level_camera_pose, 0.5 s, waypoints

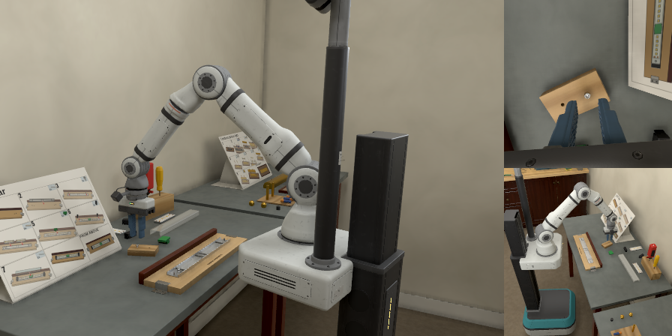R -357 520 1433, 1 100 0, -92 1 40, 24. Base. Camera 587, 1 20 98, 100 -3 0
R411630608501600500408501540024 B500500500

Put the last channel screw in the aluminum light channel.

R411638609500600500408500540024
